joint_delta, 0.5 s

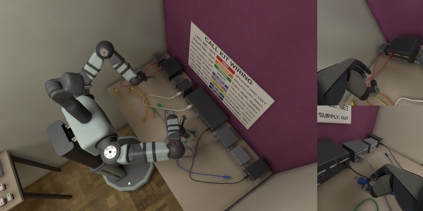R joints 93 36 58 104 77 42 76, 521 -284 84, 48 17 -86, 15 -98 -11, 2, tips 14 29 104, 13 50 105, 6 38 52, -8 36 47. L joints 130 4 39 116 69 -1 80, 482 187 204, 20 -7 -98, -34 -94 0, 10, tips 14 -23 91, 15 -55 92, 6 -37 62, -9 -34 55. Torso joints 813. Base. Camera 210 -557 1411, 17 39 -91, 82 -56 -9

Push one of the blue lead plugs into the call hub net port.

R468274396260509357639498t504525488i506473486m500500500r500500500 L497499499501500503504501t500500500i500500500m500500499r500500500 T503 B500500500
